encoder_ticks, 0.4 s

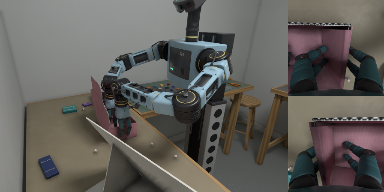R joints 71 25 -87 90 68 -93 -29, 469 -98 22, 2 -16 -99, -8 98 -16, 40, tips 19 -28 131, 19 28 131, -19 29 131, -19 -28 131. L joints 64 30 -76 98 68 -92 -21, 456 83 42, 1 -1 -100, -8 100 -1, 43, tips 19 29 131, 19 -30 130, -19 -30 131, -19 27 131. Torso joints 670. Base. Camera 658 822 521, -36 -86 -37, -92 39 1
2851,2334,1063,3076,2820,989,1717,40,19,-28,131,19,28,131,-19,29,131,-19,-28,131,2779,2387,1183,3158,2822,996,1810,43,19,29,131,19,-30,130,-19,-30,131,-19,27,131,670,0,0,2048

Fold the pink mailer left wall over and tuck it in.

2845,2324,1053,3063,2811,992,1719,54,19,-28,131,19,41,133,-19,37,133,-19,-29,131,2772,2401,1180,3159,2819,1001,1794,22,18,19,129,19,-16,128,-19,-16,128,-19,14,128,669,0,0,2048
